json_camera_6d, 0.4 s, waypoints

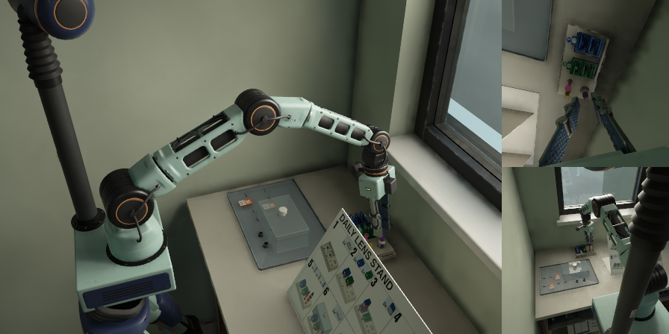R 377 171 1486, 19 87 45, 67 -45 59, 30. Base. Camera 1110, -4 -82 -58
{"arm": {"position": [0.377, 0.171, 1.486], "rotation": [-0.720, -0.184, 0.669, 0.667, -0.448, 0.595], "gripper": 0.030}, "base": [0.000, 0.000, 0.000]}

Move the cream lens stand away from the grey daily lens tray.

{"arm": {"position": [0.345, 0.135, 1.500], "rotation": [-0.513, -0.196, 0.836, 0.846, -0.280, 0.454], "gripper": 0.087}, "base": [0.000, 0.000, 0.000]}
